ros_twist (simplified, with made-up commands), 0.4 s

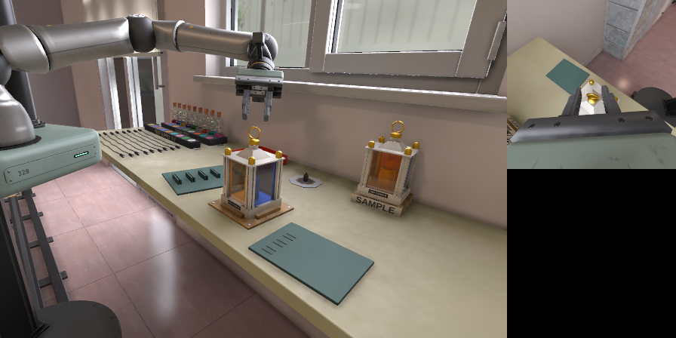R 563 194 967, 14 -74 -65, -98 -20 2, 37. Base. Camera 715 -400 1052, -23 91 -33, 96 26 5

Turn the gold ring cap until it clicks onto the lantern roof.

twist: {linear: {x: 0.001, y: -0.006, z: 0.042}, angular: {x: 0.38, y: 0.56, z: 0.51}}
gripper: {position: 0.017}
cmd_vel: {linear: {x: 0.000, y: 0.000}, angular: {z: 0.000}}
